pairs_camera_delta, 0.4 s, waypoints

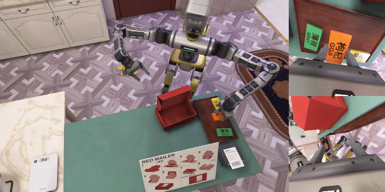R -8 -133 1202, 68 57 46, -72 43 54, 79. L 511 132 1182, 3 51 86, -19 -84 51, 53. Base. Camera 1960, -3 -51 -86

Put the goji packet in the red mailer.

R: position x=+0 y=+1 z=+0 | L: position x=-91 y=-24 z=-29 rotation rx=+2.2 ry=-3.9 rz=-5.5 grip=-8 | base forward=+0 left=+0 turn_left=+0.0
